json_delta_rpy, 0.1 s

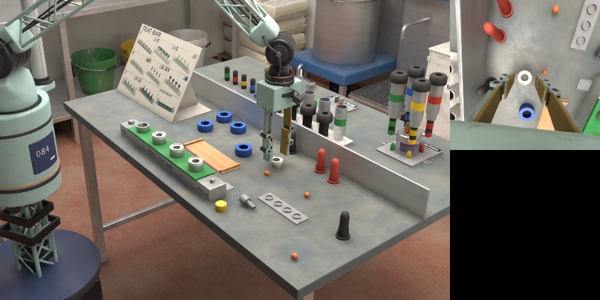R 916 201 59, 0 0 -100, -46 -89 0, 61. Base. Camera 1433 -1360 939, -36 80 -47, 91 41 0

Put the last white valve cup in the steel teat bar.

{"arm": {"position": {"x": 0.1, "y": -0.3, "z": -3.2}, "rotation": {"roll": 0.1, "pitch": -0.2, "yaw": -0.3}}}
